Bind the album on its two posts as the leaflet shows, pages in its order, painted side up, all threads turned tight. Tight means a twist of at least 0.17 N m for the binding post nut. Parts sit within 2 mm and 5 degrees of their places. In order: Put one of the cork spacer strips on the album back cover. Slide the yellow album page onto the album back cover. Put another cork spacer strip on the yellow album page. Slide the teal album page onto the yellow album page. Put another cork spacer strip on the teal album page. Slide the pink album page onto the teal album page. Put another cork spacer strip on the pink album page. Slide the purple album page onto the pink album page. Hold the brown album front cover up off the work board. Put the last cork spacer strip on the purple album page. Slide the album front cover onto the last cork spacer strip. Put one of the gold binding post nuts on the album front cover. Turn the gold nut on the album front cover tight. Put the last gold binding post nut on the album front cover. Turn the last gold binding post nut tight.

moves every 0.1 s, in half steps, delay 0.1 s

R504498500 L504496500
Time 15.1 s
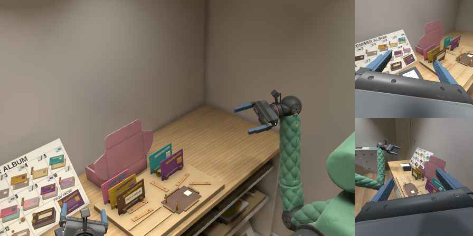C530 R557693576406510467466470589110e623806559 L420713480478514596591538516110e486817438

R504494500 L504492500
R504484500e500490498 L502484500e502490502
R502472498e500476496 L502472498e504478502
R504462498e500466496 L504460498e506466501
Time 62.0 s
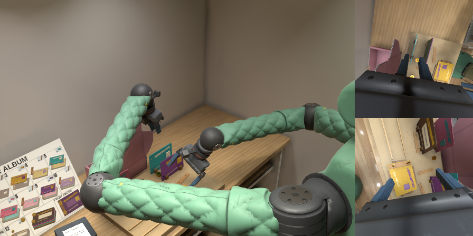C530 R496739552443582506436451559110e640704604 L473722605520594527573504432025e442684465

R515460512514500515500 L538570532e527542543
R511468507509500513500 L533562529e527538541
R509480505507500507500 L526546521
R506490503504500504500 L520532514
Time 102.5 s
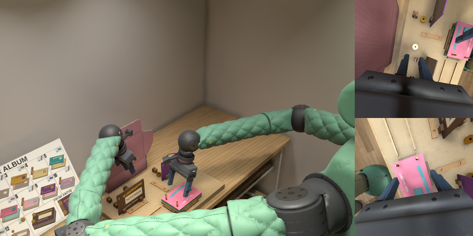C530 R493757552477596483436499577072e627705600 L446744568523594526574500432025e435693426

R486498518500536502470
R486502518500538502500
R488502515500536504500
R488502517500536504500
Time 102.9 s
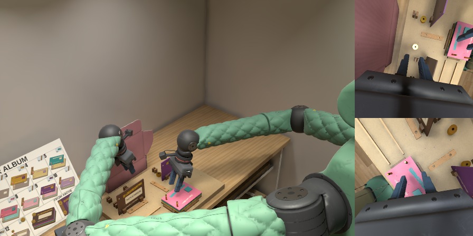C530 R490758556472595489459498591040e626705599 L446744568523594526574500432025e435693426

R488502517500536502500
R488504515500536502500
R488504515500536502500
R488504517500536502500
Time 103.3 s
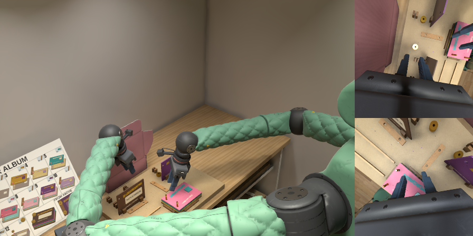C530 R486759560469595499489498599040e624707598 L446744568523594526574500432025e435693426

R488504517500536502500
R488504517500536502500
R488502517500536502500
R488502517500536502500
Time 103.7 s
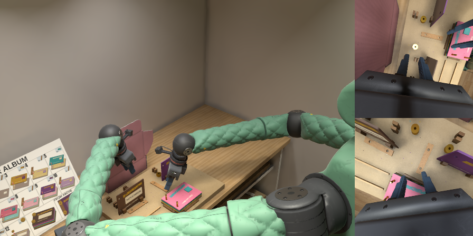C530 R483761564468595506514498599040e622709596 L446744568523594526574500432025e435693426

R490502517500536502500
R490502515500534502500
R490502515500534502500
R490504517500534502500
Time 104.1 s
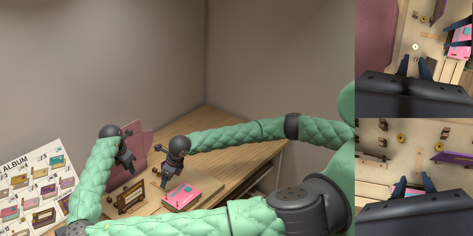C530 R480762567470594514540499592040e619711594 L446744568523594526574500432025e435693426

R492504515500532502500
R493502513500528502500
R493498511500524502500
R497498506500518502500
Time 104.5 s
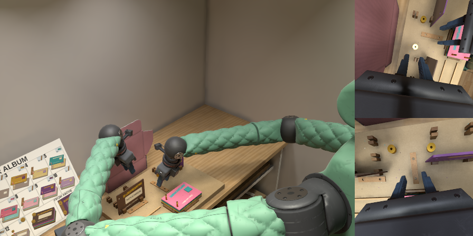C530 R477763571473594521562500579040e615713591 L446744568523594526574500432025e435693426

R498498504500510500500
R502498502502504500500
R502496500
hold
